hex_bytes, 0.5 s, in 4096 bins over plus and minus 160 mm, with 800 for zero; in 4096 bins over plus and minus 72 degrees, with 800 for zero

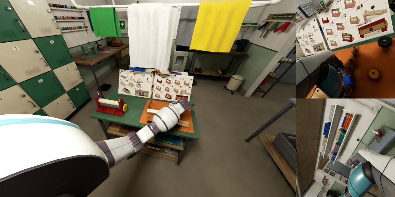R 647 339 -165, 24 -15 96, 97 -3 -25, 119, tips 21 -14 152, 30 130 154, 6 130 155. L 234 708 644, 0 100 -1, 36 0 -93, 24, tips 21 -35 153, 30 -79 154, 5 -80 154. Base. Head 37 39. Camera 749, 0 63 78, 100 0 0

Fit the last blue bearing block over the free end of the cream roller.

8008008008008008000008008008008008008008008008006537094DE90087F957ED77F883380D7FE7E48057FE7F4800800800800800800
